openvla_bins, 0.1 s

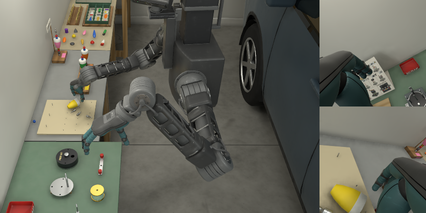R -444 -53 2080, -3 76 65, -71 -47 53, 37, tips 15 11 124, 15 82 126, 6 44 75, -10 41 66. L -158 112 1148, -4 76 65, 99 -7 14, 96, tips 15 12 123, 21 -106 124, 4 -106 125, -13 -107 122. Base. Camera 1389, 4 -76 -65

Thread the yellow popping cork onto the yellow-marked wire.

127 130 127 128 128 128 98 128 128 128 128 128 128 128 128 128 128 128 128 128 128 128 128 128 128 255 128 128 128 128 128 128 128 128 128 128 128 128 128 128 128
